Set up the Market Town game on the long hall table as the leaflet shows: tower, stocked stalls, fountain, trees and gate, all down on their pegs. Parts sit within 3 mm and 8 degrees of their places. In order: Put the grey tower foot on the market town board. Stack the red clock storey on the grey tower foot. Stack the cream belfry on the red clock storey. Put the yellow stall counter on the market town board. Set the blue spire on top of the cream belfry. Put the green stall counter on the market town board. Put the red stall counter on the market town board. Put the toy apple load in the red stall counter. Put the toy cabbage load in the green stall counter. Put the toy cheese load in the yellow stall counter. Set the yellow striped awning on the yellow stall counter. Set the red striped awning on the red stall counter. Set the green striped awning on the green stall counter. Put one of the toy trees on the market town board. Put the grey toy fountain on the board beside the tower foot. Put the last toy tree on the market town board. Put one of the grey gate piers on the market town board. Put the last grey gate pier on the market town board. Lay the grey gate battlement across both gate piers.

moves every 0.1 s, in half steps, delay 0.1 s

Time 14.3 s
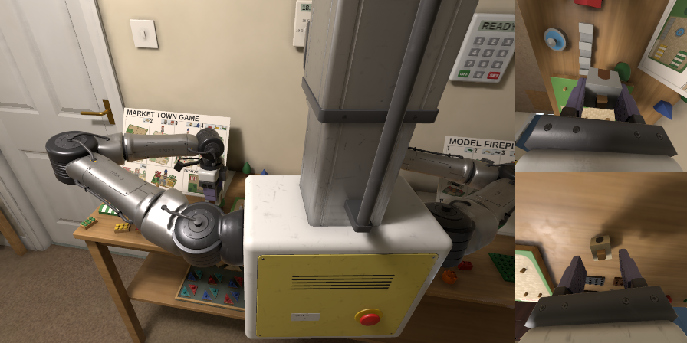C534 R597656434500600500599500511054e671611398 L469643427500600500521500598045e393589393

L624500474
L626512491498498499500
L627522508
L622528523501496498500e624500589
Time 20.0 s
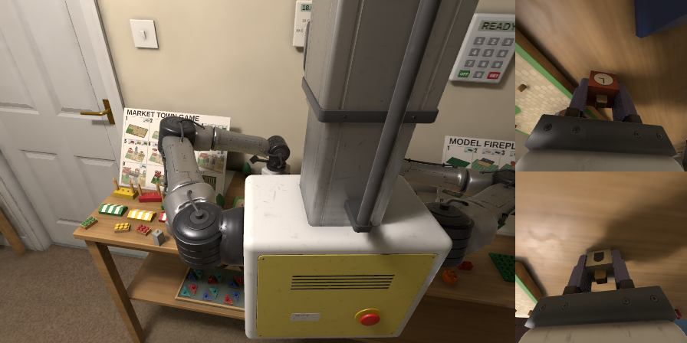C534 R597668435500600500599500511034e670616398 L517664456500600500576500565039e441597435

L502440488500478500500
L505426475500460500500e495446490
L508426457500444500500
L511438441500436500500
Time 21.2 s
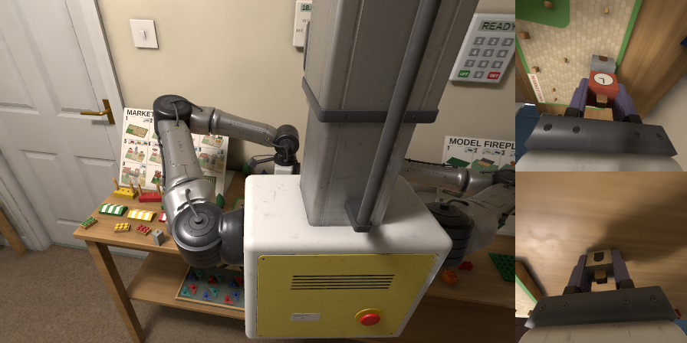C534 R597668435500600500599500511034e670616398 L521643433500600500517500599039e441581432

hold
L500506500
L500514500
L500518500
L498518499
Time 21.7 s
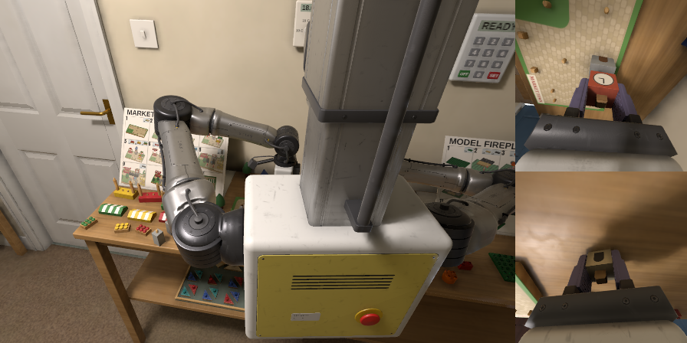C534 R597668435500600499599500511034e670616398 L521644433500600500517500599039e441581432

L498516499e502502501
L500512500
L502508501
L500506500
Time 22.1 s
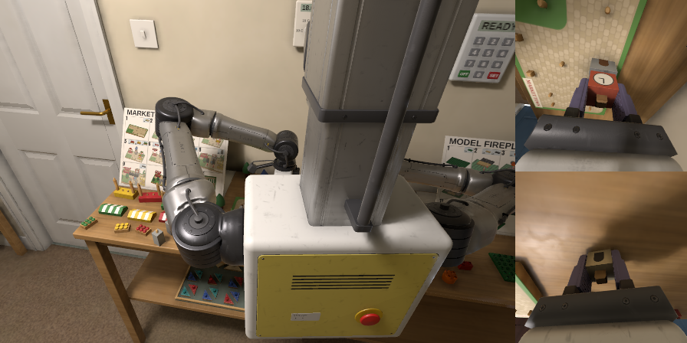C534 R597668435500600500599500511034e670616398 L521648432500600500517500599039e442583433

hold
hold
R500492500 L500502500500500500512
R499480502
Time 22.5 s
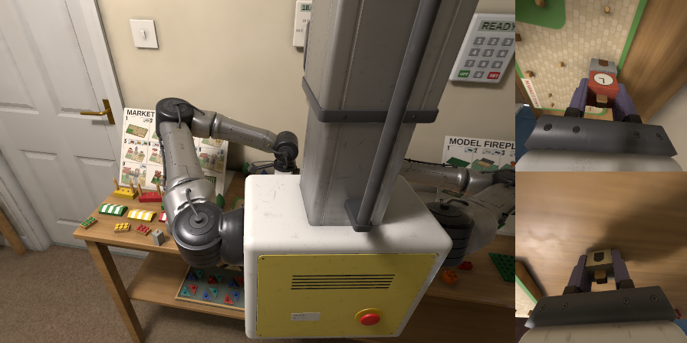C534 R597668434500600499599500511034e670616398 L521649433500600500517500599039e442583433

R496462502
R489450501500502500500
R469440500500504500500
R449436498500506500500e470476548 L498498499
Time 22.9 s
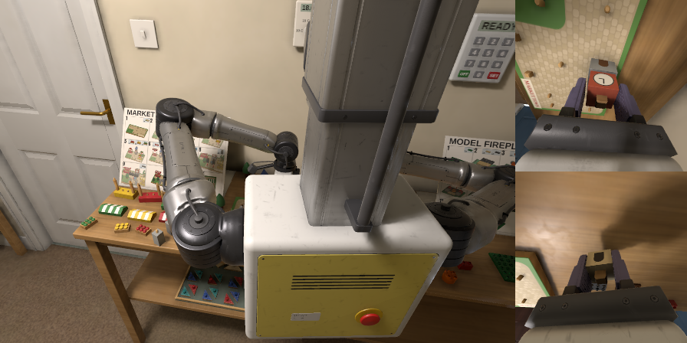C534 R596661435500600500599500511034e670613399 L521649433500600500517500599047e442583433

R432442500500508500500e458476562 L498484499
R422450499500508500500e449478569 L497470500500500500503
R415458498500510500500 L487464502
R413464497500512500500 L471468507
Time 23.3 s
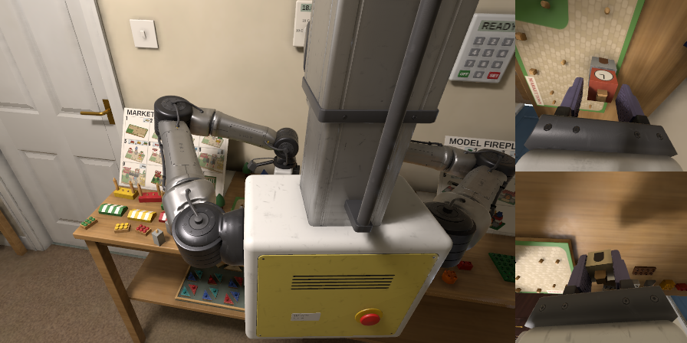C534 R581647434500600500600500505034e661608411 L521645432500600500517500599054e442581432

R410470497499512502500 L437476512
R409474499499512502500 L405484516e407498455
R406478499500512500500 L384490519e393504441
R408480498500512500500 L377494521500502500500e391514431
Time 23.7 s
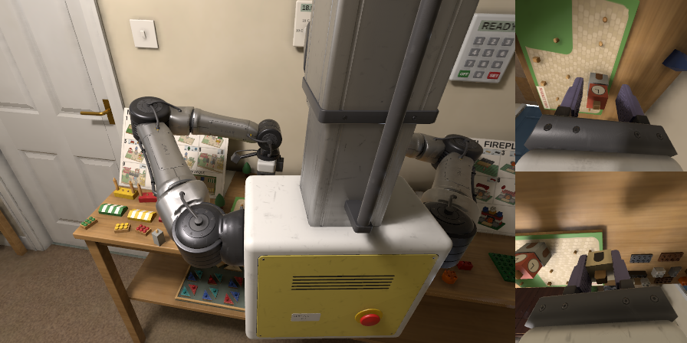C534 R561640434500600500600500495034e645605426 L505640435500600500517500599054e428580426

R408484498500512500500 L373498523e396520422
R408486498500510500500 L371498522500502500500e405522417
R408490498502510501500 L371500522499504502500e412528415
R409490499502508501500 L373500523e428526418
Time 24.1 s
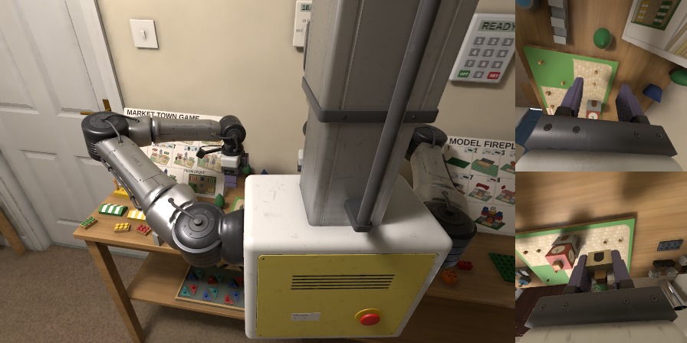C534 R541637433501600500599499487034e624601437 L478639440501600500519500598054e406584409

R418496498500506500500 L374502522502502501500e437526417
R429500500 L373504523502502501500e445526419
R449504498 L373504523
R469506500 L374504522499502502500
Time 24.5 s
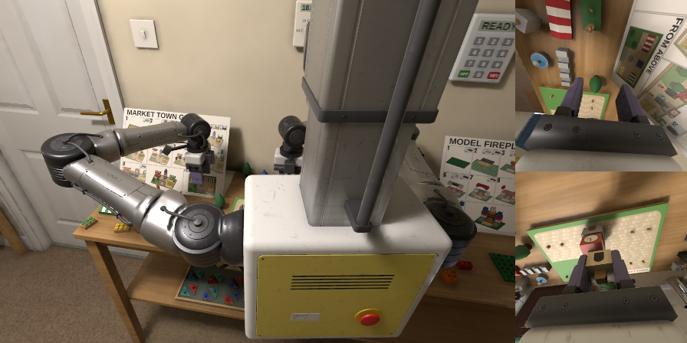C534 R526636433501600500599499483034e606600442 L454640444501600500521500598054e391589391

R484504500 L373506523502504501500
L373506523502504501500
L374506524e484512460
L374508524e491504474
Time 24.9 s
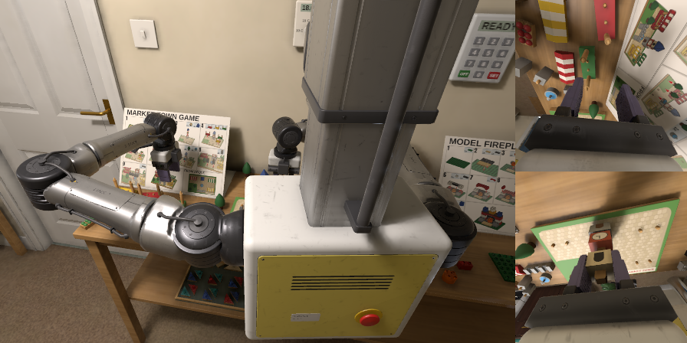C534 R521637433500600500599500483034e602600442 L423641449501600500523500597054e385595378

L371510525500502503500
L374512524
L378516523500502500500
L388520523
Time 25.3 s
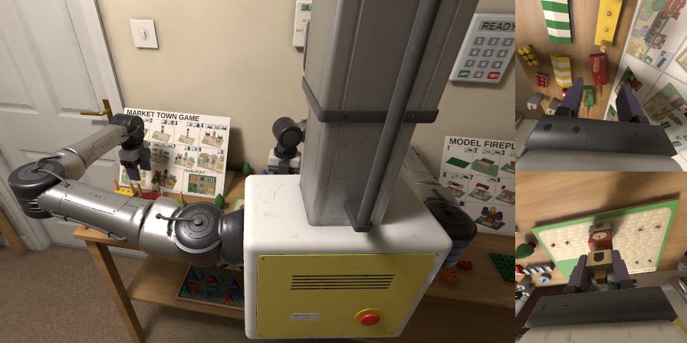C534 R521637433500600500599500483034e602600442 L396643453500600500524500597054e383597373

L416522518
L447522513
L475514508
hold
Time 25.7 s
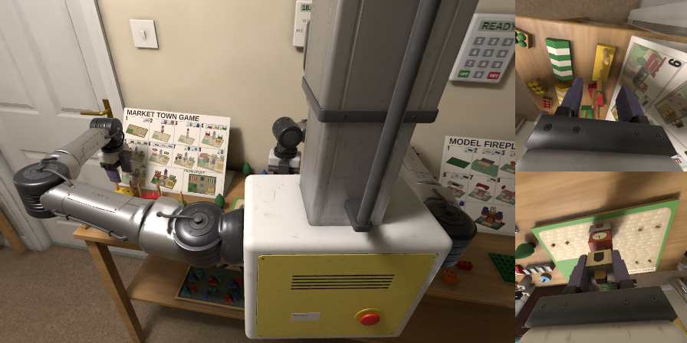C534 R521637433500600500599500483034e602600442 L379648456501600499525500597054e383599374

hold
hold
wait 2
L502500501
hold
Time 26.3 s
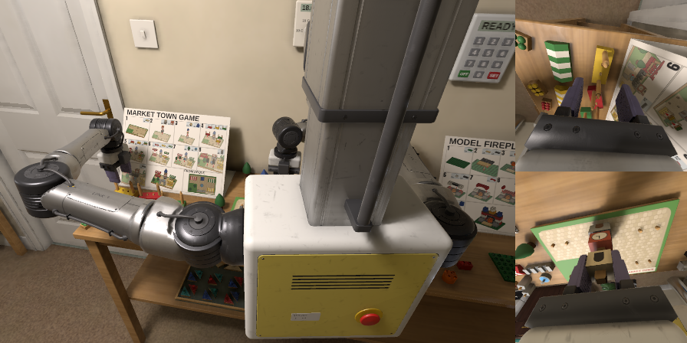C534 R521637433500600500599500483034e602600442 L379648456500600500525500597054e384599375

L502500501
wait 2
R502508501
R502514501
R502518501
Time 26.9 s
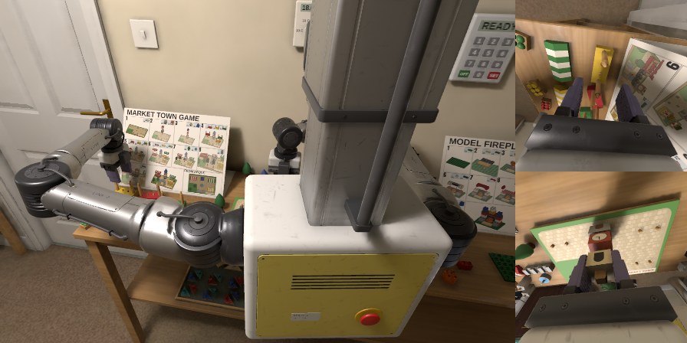C534 R522638433500600500599500483034e602600442 L379648457500600500525500597054e384599375

R500518500
R500516500
R500512500
R500508500
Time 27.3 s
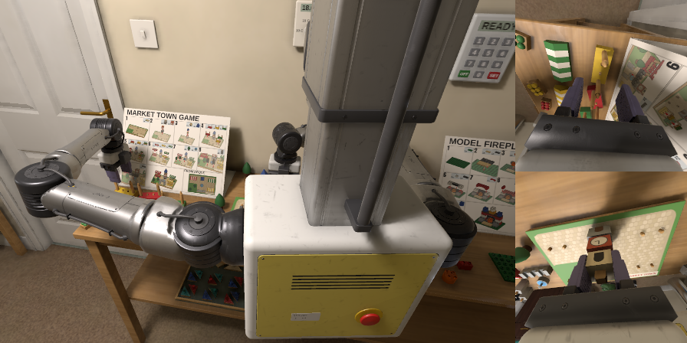C534 R522642433500600500599500483034e602603442 L379648457500600500525500597054e384599375

R500506500
hold
hold
R500502500500500500512
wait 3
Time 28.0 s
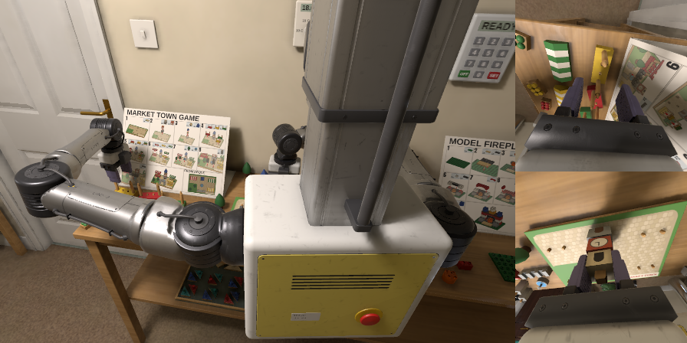C534 R522643433500600500599500483034e602603442 L379648457500600500525500597054e384599375

hold
hold
R500492500
R500476500
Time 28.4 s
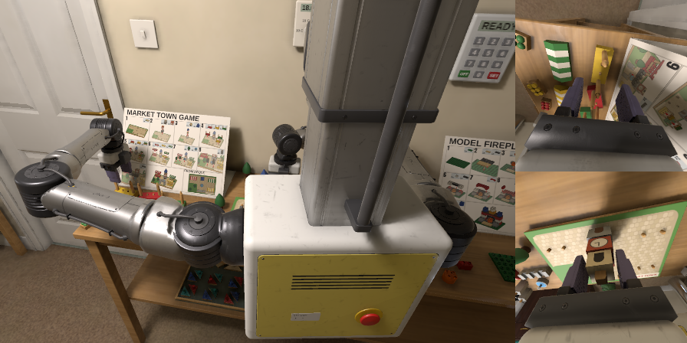C534 R522643433500600500599500483046e602604442 L379648457500600500525500597054e384599375

R499460504500500500515
R498448509
R491454532503502500500
R481472565508506499500
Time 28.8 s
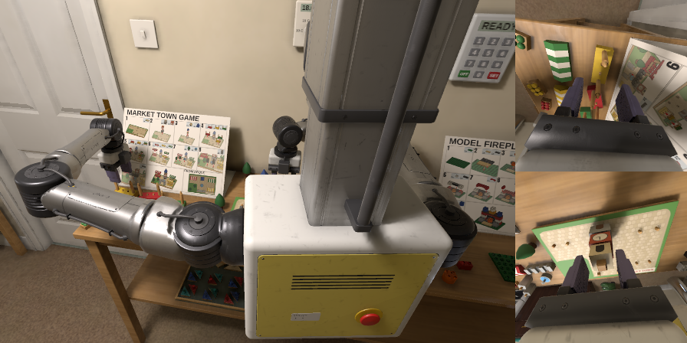C534 R521635434500600500599500483046e602599442 L379648457500600500525500597054e384599375

R472492597515510497500
R468510615524514494500
R467526622528516492500e451490503
R467538622529518493500e446498502
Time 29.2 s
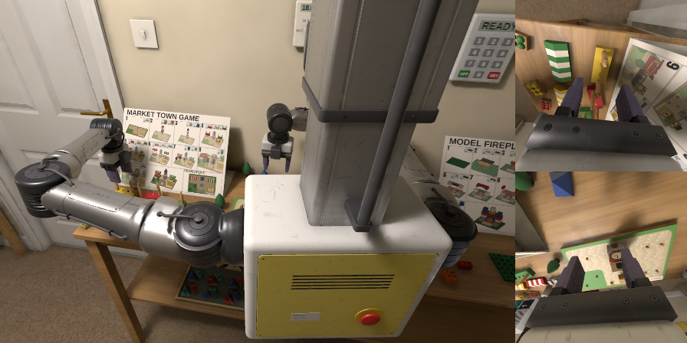C534 R516633452503599510597500476061e596596443 L379648457500600500525500597054e384599375

R471546614528516492500e445510500
R474556604525514492500e443520499
R479556580518510494500 L500498500
R488552548510506498500
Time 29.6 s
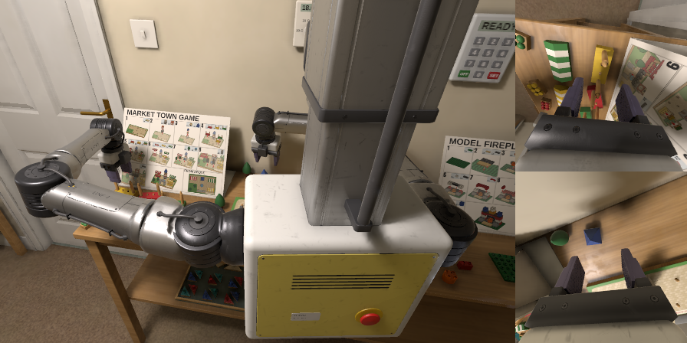C534 R510642476511596527594499465061e584597443 L379648457500600500525500597054e384599375

R495538522506502500500
hold
hold
hold
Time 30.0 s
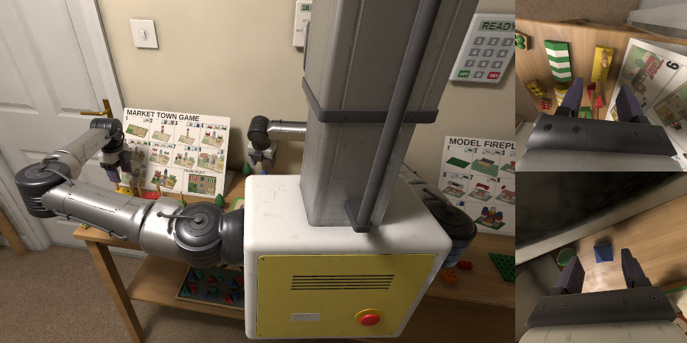C534 R508650483513594531593500462061e579602442 L380648457500600500525500597054e384599375

R500502500
hold
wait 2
R500502500
hold
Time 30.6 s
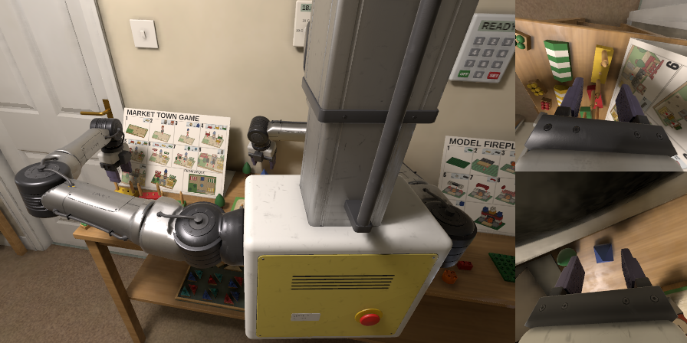C534 R508650483513594532593500463061e579602442 L379648457500600500525500597054e384599375

hold
hold
R500510500 L497512500
R501524498 L496528499
R501540498 L498544499
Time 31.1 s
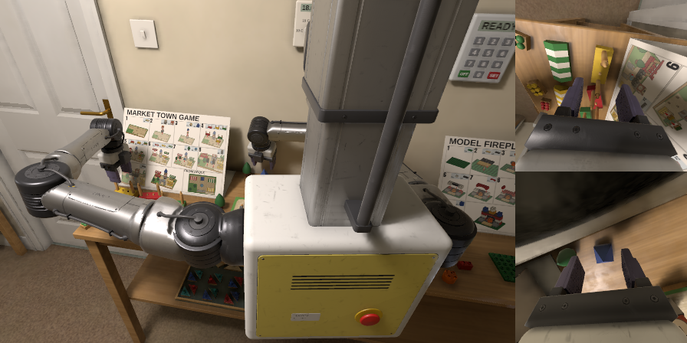C534 R508651483513594532593500463061e579602442 L379649457500600500525500597054e384599375

R500550500 L501556498
R500554500 L500560500
R500550500500500500490 L500556500502500501490e502506507
R500538500 L500544500
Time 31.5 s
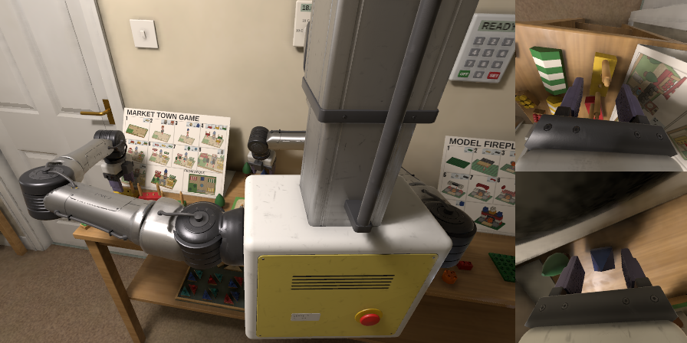C534 R508660483513594532593500463061e579608442 L379658456500600500525500597054e384602376

R500526500500500500471 L500528500500500500472
R500514500 L500516500
R500506500 L500506500
hold
